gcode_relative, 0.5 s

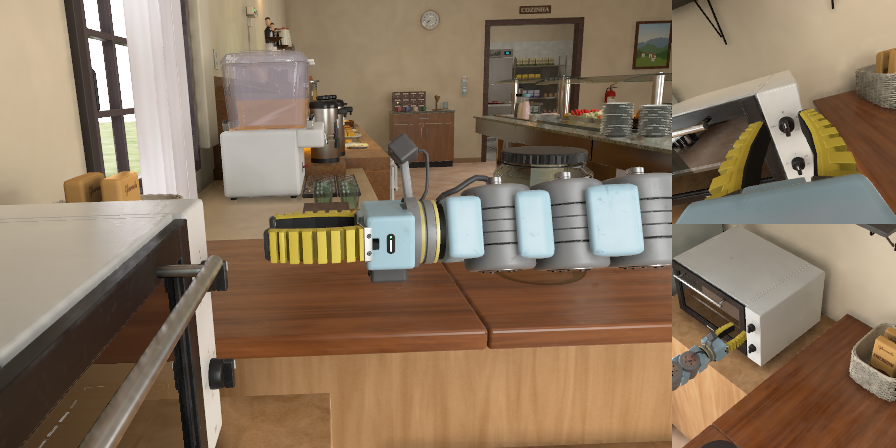R 750 -133 164, 100 1 0, 1 -100 0, 40. Camera 693 406 303, -1 -97 -23, -100 1 -3

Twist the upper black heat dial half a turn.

G91 G1 X0.2 Y0.0 Z-30.6 A0.0 B0.0 C0.0 S39.5
